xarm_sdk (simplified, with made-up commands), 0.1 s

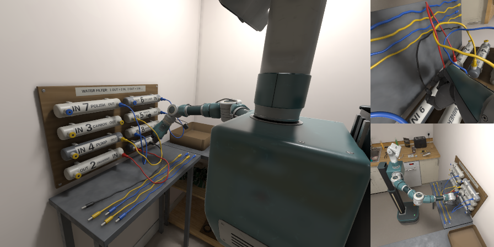R 718 -356 127, 64 -26 -72, -9 90 -42, 13, tips 14 27 124, 15 67 125, 7 43 74, -10 40 66, -22 40 57. Base. Camera 6 312 505, 58 -77 -27, -79 -61 5
arm.set_servo_cartesian([718.2, -355.8, 126.6, -149.9, 34.0, -156.3])
arm.set_gripper_position(114)
arm.move_thumb(14.0, 26.9, 124.2)
arm.move_index(14.8, 66.7, 125.0)
arm.move_middle(6.7, 42.9, 74.0)
arm.move_ring(-9.9, 40.3, 65.9)
arm.move_little(-21.9, 40.1, 57.3)
base.move(0.0, 0.0, 0.0)

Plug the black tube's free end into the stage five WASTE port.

arm.set_servo_cartesian([693.9, -363.7, 158.0, -153.2, 33.0, -166.1])
arm.set_gripper_position(99)
arm.move_thumb(14.2, 27.2, 124.1)
arm.move_index(14.4, 65.9, 124.9)
arm.move_middle(6.6, 43.1, 74.4)
arm.move_ring(-9.9, 40.3, 66.1)
arm.move_little(-21.1, 39.9, 58.2)
base.move(-0.3, -0.1, -0.1)
